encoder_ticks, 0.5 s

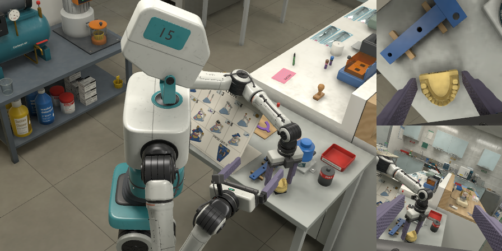R joints 4 39 54 136 -63 81 -28, 340 -254 1247, 59 80 -7, 79 -56 23, 128. L joints 82 14 -93 74 84 -83 -14, 516 50 868, 0 0 -100, 96 26 0, 84. Torso joints 389. Base. Camera 67 -1227 2218, 5 77 -64, 100 -2 5
2098,2497,2665,3597,1334,2974,1728,128,2976,2210,987,2888,2999,1107,1884,84,389,0,0,2048

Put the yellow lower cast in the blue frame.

2098,2497,2665,3597,1334,2974,1728,128,2972,2209,986,2886,2995,1111,1884,44,389,0,0,2048
